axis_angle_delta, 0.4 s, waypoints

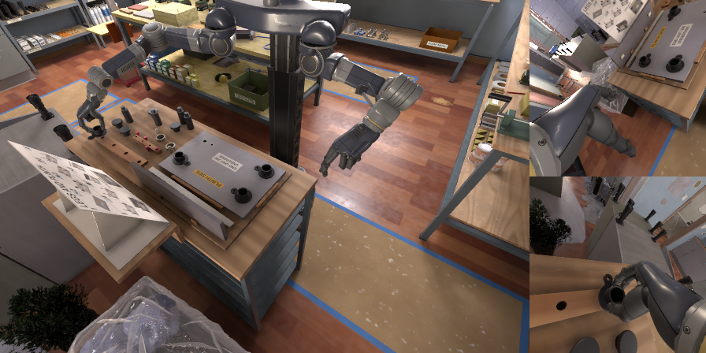R 570 -598 934, 0 0 -100, 73 -68 0, 31, tips 15 23 124, 25 68 125, 5 70 125, -9 41 57, -21 40 52. L 449 439 1069, 0 0 -100, -79 62 0, 96, tips 15 12 123, 23 -106 124, 6 -106 125, -10 -40 66, -22 -39 60. Base. Camera 1001 509 1605, -57 -34 -75, -48 88 -4

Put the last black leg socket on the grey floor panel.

right position: -1.3 3.2 2.7; rotation: 0.02 0.06 1.00 6.2; gripper: 1.6; thumb: 0.5 4.3 -1.9; index: -0.4 -2.4 -0.9; middle: 0.0 -2.2 -1.0; ring: -0.1 0.1 -0.1; little: 0.0 0.2 -0.1
left position: 0.0 0.0 0.0; thumb: 0.0 0.0 0.0; index: 0.0 0.0 0.0; ring: 0.0 0.0 0.0; little: 0.1 0.1 0.0
base: 0.0 0.0 0.0
